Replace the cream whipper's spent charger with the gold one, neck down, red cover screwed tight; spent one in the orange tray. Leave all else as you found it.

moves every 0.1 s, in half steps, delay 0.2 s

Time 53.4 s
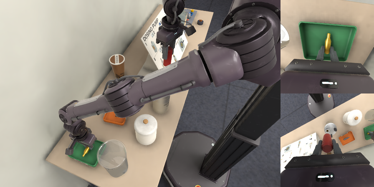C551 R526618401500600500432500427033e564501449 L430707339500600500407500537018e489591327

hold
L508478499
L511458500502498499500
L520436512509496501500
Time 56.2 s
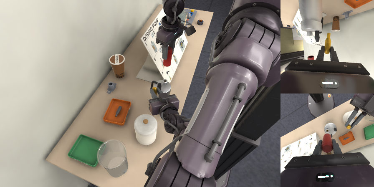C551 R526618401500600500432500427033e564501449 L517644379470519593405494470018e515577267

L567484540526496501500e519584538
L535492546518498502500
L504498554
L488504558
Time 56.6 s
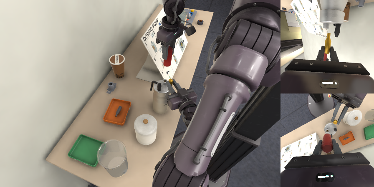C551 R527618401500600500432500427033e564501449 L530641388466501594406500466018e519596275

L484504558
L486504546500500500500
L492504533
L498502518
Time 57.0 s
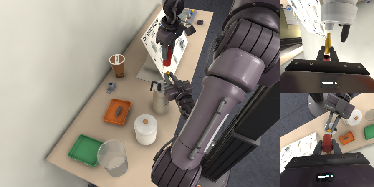C551 R526619401500600500432500427033e564501448 L527642400466500594406500466018e518602281

hold
hold
hold
hold
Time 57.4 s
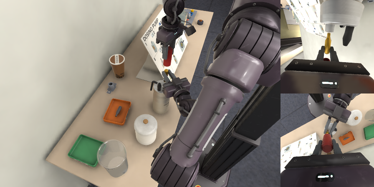C551 R527618401500600500432500427033e564501448 L526642402466500594406500466018e518603282

L501502502
L501504502
L503506501
L503508501
L503508501
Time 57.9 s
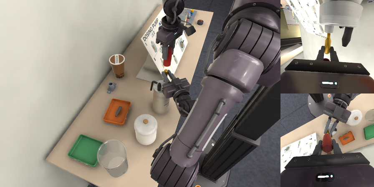C551 R526618401500600500432500427033e564501448 L526643402466500594406500466018e518603283

L503510501
L503510501
L503510501
L503508501
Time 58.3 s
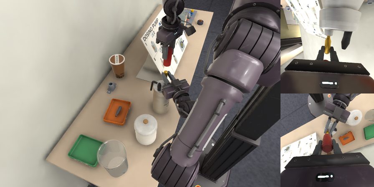C551 R526618401500600500432500427033e564501448 L526645402466500594406500466018e519604283

hold
hold
L502502499500500500540
L502502499500500500540
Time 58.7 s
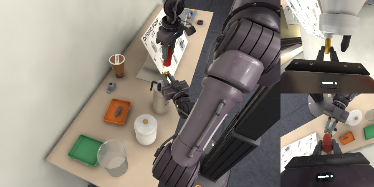C551 R527618401500600500432500427033e564501448 L526647402466500594406500466018e519605284

L503502501498500501540
L503502501498500501540
L503502501498500501540
L504500500500500500540
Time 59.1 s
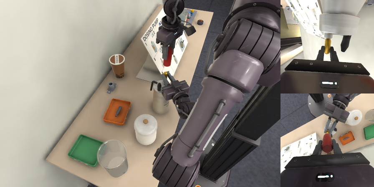C551 R526618401500600500432500427033e564501448 L526647402466500594406500466032e519605284

L504498500500500500540
L504498500500500500540
L503498501500500500540
L503500501500500500540
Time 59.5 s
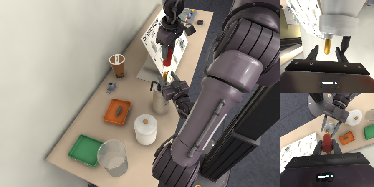C551 R526618401500600500432500427033e564501448 L526647402466500594406500466058e519605284

L503500501500500500539
hold
hold
hold
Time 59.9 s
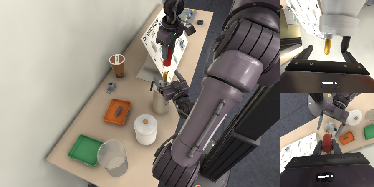C551 R526618401500600500432500427033e564501448 L526647402466500594406501466110e519605284

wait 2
L500496489
L498496477
L498502467498498501500
L496512463496496500500e497484486
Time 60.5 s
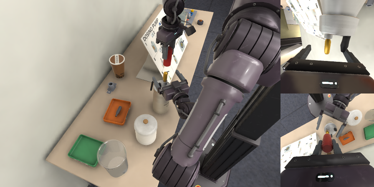C551 R526618401500600500432500427033e564501448 L525647401466500594406500466110e519603282

L497542475490494495500e503502501
L499574492482490492500e514524514
L503588501477486492500e522536524
L503590503477486492500
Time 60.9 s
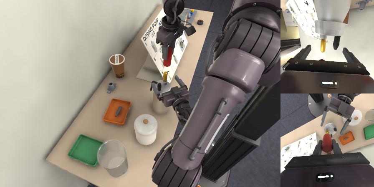C551 R526618401500600500432500427033e564501449 L524654394463507593407501463110e520604281

L502588506479488491500
L499582509482490492500
L494570517490492495500
L489556526495496498460
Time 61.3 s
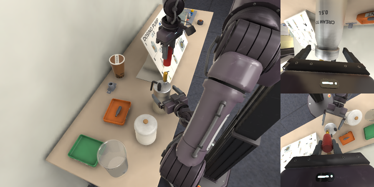C551 R527618401500600500432500427033e564501448 L524673395455523586411500454110e526612287

L490540525497500499460
L492524518497500499460
L499510509
L501500504500500500460
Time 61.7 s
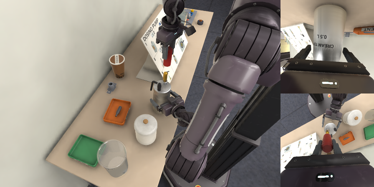C551 R526618401500600500432500427033e564501448 L521685400453527584413500452104e528617293

L504500500500500500490
L504500500500500500490
L504500500500500500490
hold
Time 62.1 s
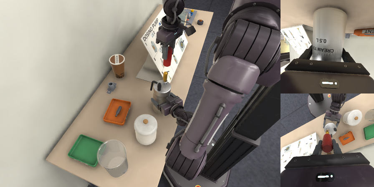C551 R526618401500600500432500427033e564501448 L521686401453528584413500451089e529617294

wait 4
R504512500500496500500
R504530500500490500500
R503550501501482502500
R501562504501478502500
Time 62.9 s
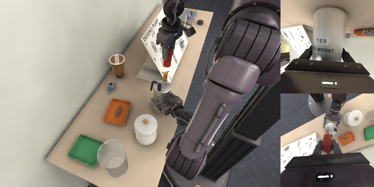C551 R527621401501600500434500425033e563502448 L521686401453528584413500451089e529617294

R503562501498478501500
R504556500498480501500
R504550500501480502500
R503546501501482502500
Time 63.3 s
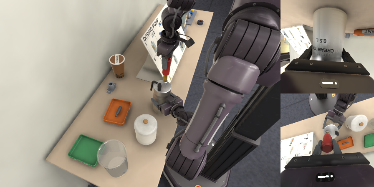C551 R527635401500600500448500415033e554510445 L521686401453528584413500451089e529617294

R503534501500488500500
R504522500500492500500
hold
R503502501
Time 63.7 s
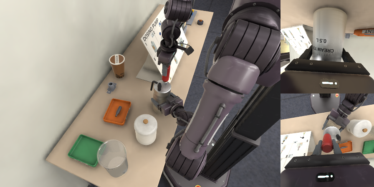C551 R527644401500600500457500410033e550514442 L521686401453528584413500451089e529617294

hold
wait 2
R503500501
R502502499
R502506499
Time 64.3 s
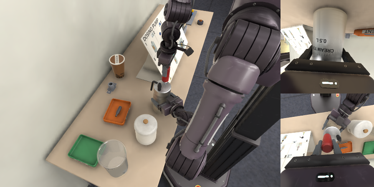C551 R526644401500600500457500410033e550515442 L521686401453528584413500451089e529617294

R503508501
R503510501
R504510500
R503498501
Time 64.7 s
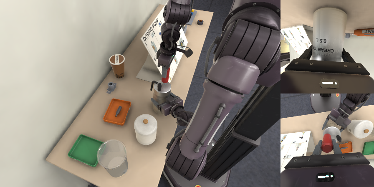C551 R526646401500600500458500409033e549516441 L521686401453528584413500451089e529617294

hold
hold
hold
hold
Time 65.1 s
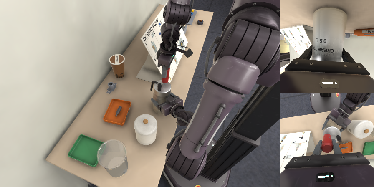C551 R526646401500600500457500410033e549516441 L521686401453528584413500451089e529617294

hold
hold
R503500501
R503504501
R504506500
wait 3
R503500501
R503504501
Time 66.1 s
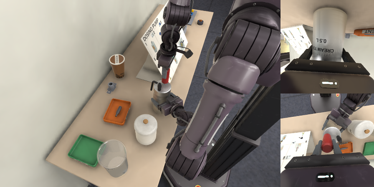C551 R526647401500600500457500410033e548517441 L521686401453528584413500451089e529617294

R503504501
R503504501
R503504501
R503504501
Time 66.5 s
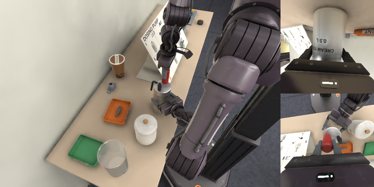C551 R526648401500600500457500410033e548517441 L521686401453528584413500451089e529617294

R503504501
R503504501
R503504501
R501506502
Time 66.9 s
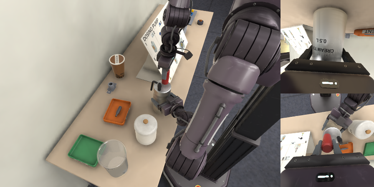C551 R526648401500600500457500410033e548518441 L521686401453528584413500451089e529617294

R501508502
R503506501
R503506501500500500500
R503504501
R503504501501500502500
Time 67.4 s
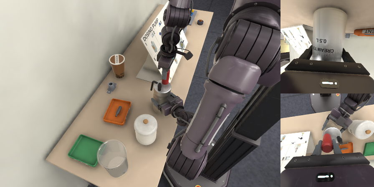C551 R526648401499600501457500410033e547518441 L521686401453527584413500451089e529617294

R503500501500500500500 L503500501500500500500
hold
hold
hold
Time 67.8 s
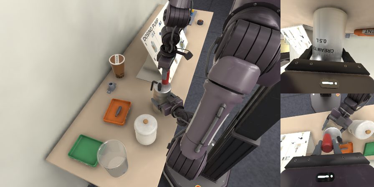C551 R526648401499600501457500410033e548518441 L521686401453527584413500451089e529617294

hold
R503498501500546500500
R503498501500592500500
R503500501500606500500
R503500501500608500500
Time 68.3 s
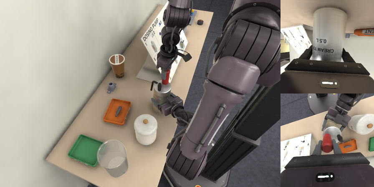C551 R526648401500600501429501429033e547521444 L521686401453527584413500451089e529617294

R503500501500610500500
R503500501500610500500
R503500501500608500500e499528526
R503500501500608500500
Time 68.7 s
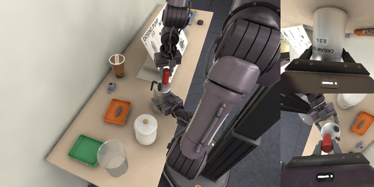C551 R527649401500600501400500505033e546528452 L521686401453527584413500451089e529617294

R503500501500608500500
R503500501500608500500
R503500501500608500500
R503500501500608500500e502532521
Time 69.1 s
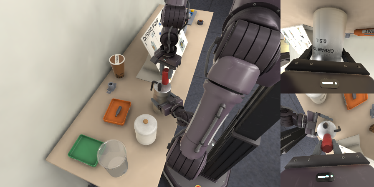C551 R527649401501600500436500577033e546535457 L521686401453527584413500451089e529617294

R503500501500608500500
R502500499500608500500
R503500501500608500500e505530518
R503500501500608500500
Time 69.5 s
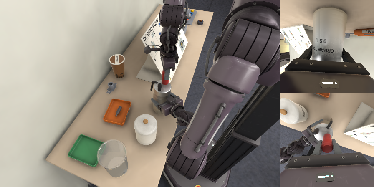C551 R527649401501600500504500600033e547541461 L521686401453527584413500451089e529617294

R503500501500610500500
R503500501500610500500e504528511
R503500501500608500500
R503500501500608500500
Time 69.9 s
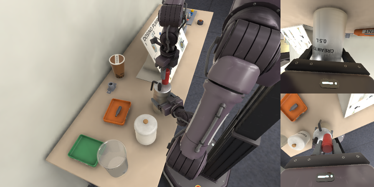C551 R527649401500600499583500556033e548549465 L521686401453527584413500451089e529617294

R503500501500608500500e501504502
R503500501500608500500e499498498
R503500501500608500500e500506500
R503500501500608500500e499500498
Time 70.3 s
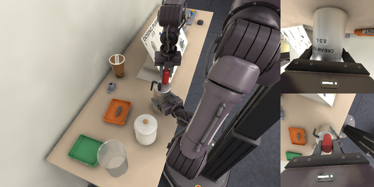C551 R527649401500600499597500477033e548552466 L521686401453527584413500451089e529617294

R503500501500608500500e499502496
R503500501500608500515e498498494
R503500501500610500500e499502496
R503500501500602500500
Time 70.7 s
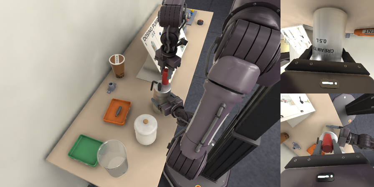C551 R526649401499600500548500412033e548552465 L521686401453527584413500451089e529617294

R503500501500562500500
R503500501500520500500
hold
hold
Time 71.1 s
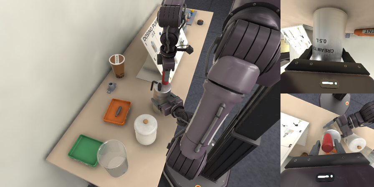C551 R526649401499600500501501400048e548554466 L521686401453527584413500451089e529617294

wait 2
R502500499500454500500e497482497
R502500499500408500500
R503498501500394500500
R504498500500394500500e499470496
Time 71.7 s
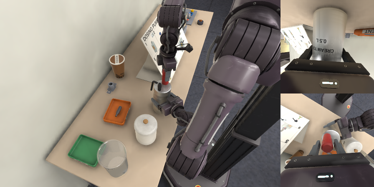C551 R526649401499600500535500406048e548551465 L521686401453527584413500451089e529617294

R504498500500394500500
R503498501500392500500
R503500501498392501500e499468487
R503500501498394501500
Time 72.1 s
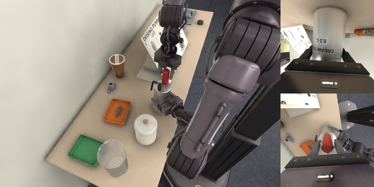C551 R526649401500600500593500462048e547545463 L521686401453527584413500451089e529617294

R503498501500394500500
R502498499500392500500e496468484
R504498500500392500500
R503498501501394502500e498466479
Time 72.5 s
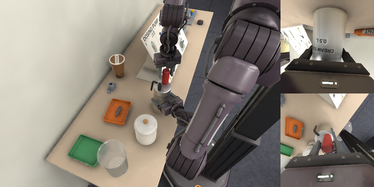C551 R527649401501600499594500533048e547540461 L521686401453527584413500451089e529617294

R503500501498394501500
R503498501500392500500
R503498501500392500500e499464470
R504498500500392500500
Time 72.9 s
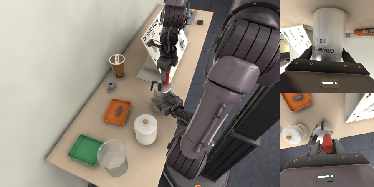C551 R526649401501600500531500595048e546531455 L521686401453527584413500451089e529617294

R504498500500392500500
R503498501498392501500
R501498502498394501500
R503500503500394500500e501484480
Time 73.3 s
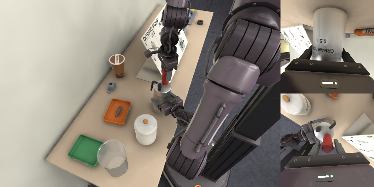C551 R527649401501600500450500587048e546524448 L521686401453527584413500451089e529617294

R503500501500392500500e500496494
R503498501500392500500e500500500
R503498501500394500500e500502504
R503500501500394500500e500500500
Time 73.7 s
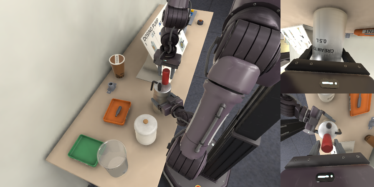C551 R526649401501600501403500522048e547522445 L521686401453527584413500451089e529617294

R503500501498392501500e500500500
R503498501500392500500e500500504
R503498501500392500500e500498500
R502500499500400500479
